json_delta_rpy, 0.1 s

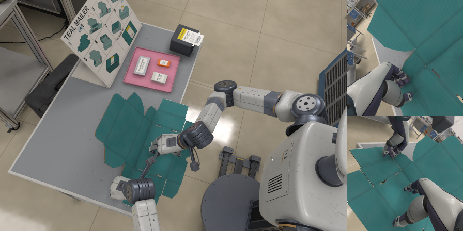R 485 -14 33, -1 -5 -100, 95 32 -2, 83, tips 15 -1 126, 21 94 128, 4 100 126, -12 100 122, -28 100 105. L 577 158 17, -20 1 -98, -98 8 20, 24, tips 15 -26 125, 21 -63 124, 4 -66 125, -12 -68 122, -27 -70 109. Base. Camera 435 288 994, 7 -44 -89, -95 -30 7

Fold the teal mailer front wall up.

{"right": {"position": {"x": 1.6, "y": -2.4, "z": 0.1}, "rotation": {"roll": 0.0, "pitch": -0.4, "yaw": 3.3}, "grip": 0.61, "thumb": {"thumb_x": 0.0, "thumb_y": 2.5, "thumb_z": -0.2}, "index": {"index_x": 0.0, "index_y": -1.5, "index_z": 0.3}, "middle": {"middle_x": 0.0, "middle_y": -1.1, "middle_z": 0.0}}, "left": {"grip": 0.29}}
